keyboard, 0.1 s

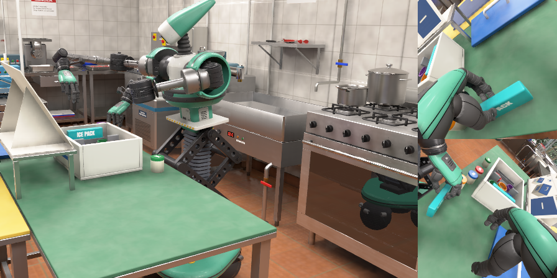R -640 346 2095, 1 100 0, 57 -1 -82, 73, tips 15 2 124, 24 91 125, 6 91 126, -10 40 66, -22 39 60. L -434 481 2071, 0 100 0, 70 0 72, 17, tips 15 -30 124, 24 -61 125, 6 -62 124, -10 -40 63, -21 -40 57. Base. Camera 548, 1 24 97, 100 -3 0

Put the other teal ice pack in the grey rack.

L> r7 e1 x15
